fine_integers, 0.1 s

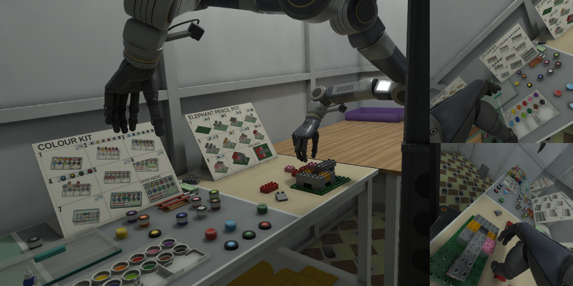R 250 -304 93, 0 1 -100, 32 95 1, 44, tips 15 18 124, 24 78 125, 6 76 125, -10 41 63, -22 40 57. L 362 400 331, 0 0 -100, -95 30 0, 96, tips 15 12 123, 21 -106 124, 4 -106 125, -13 -107 122, -28 -104 102. Base. Camera -95 856 422, 53 -82 -21, -85 -52 -9
24965,-30426,9277,5091,30988,123,4446,1527,1751,12398,2366,7817,12502,642,7577,12475,-994,4085,6347,-2182,3962,5650,36189,39983,33061,18617,-25278,12,9600,1506,1199,12309,2110,-10567,12423,400,-10620,12530,-1254,-10690,12154,-2814,-10437,10222,0,0,0

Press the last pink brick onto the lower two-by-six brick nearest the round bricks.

28442,-33305,9332,4687,31064,123,4429,1539,1721,12400,2338,7726,12500,639,7551,12468,-995,4056,6455,-2148,3975,5783,36235,39952,33038,18613,-25275,0,9600,1501,1197,12309,2112,-10565,12424,400,-10619,12530,-1256,-10691,12154,-2816,-10436,10223,7,12,0
